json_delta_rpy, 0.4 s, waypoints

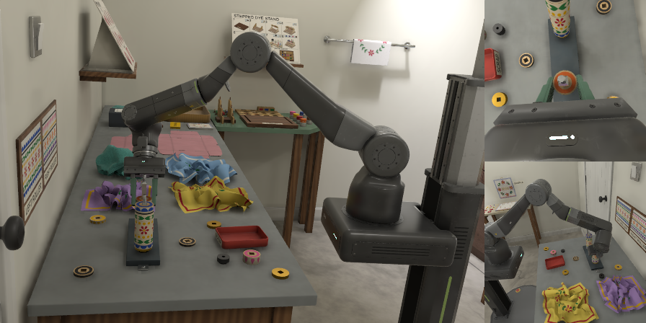R 688 -35 87, -7 54 -84, 99 13 0, 43. Base. Camera 530 1231 592, -8 -96 -28, -100 6 8

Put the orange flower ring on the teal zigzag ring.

{"arm": {"position": {"x": -0.2, "y": 0.0, "z": -2.7}, "rotation": {"roll": -0.1, "pitch": 0.0, "yaw": 0.0}, "grip": 0.56}}
